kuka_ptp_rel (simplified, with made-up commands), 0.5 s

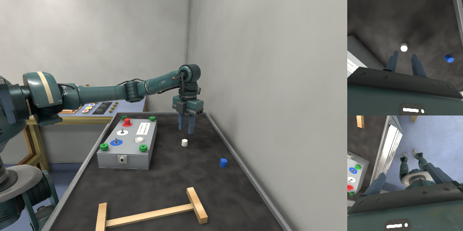R joints 126 7 -80 97 -52 98 -84, 284 51 1300, 0 0 -100, 0 -100 0, 110. L joints 57 82 -34 80 -99 113 -95, 377 584 1159, 0 1 -100, 100 2 0, 36. Torso joints 494. Base. Camera 778 105 1457, -65 66 -37, 70 71 3

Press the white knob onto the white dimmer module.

L: PTP_REL {A1 -0.48, A2 0.34, A3 -0.19, A4 0.22, A5 0.38, A6 -0.62, A7 0.08}
